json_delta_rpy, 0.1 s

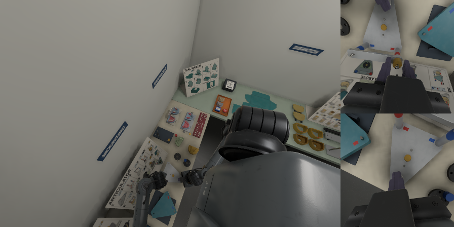R 108 -66 42, 33 24 -92, 59 -80 0, 0. L 232 -9 113, 0 0 -100, -2 100 0, 31. Base. Camera 188 -59 1018, 21 -43 -88, -90 -43 0

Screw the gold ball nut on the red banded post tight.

{"left": {"rotation": {"roll": 0.1, "pitch": -0.1, "yaw": 12.0}}}
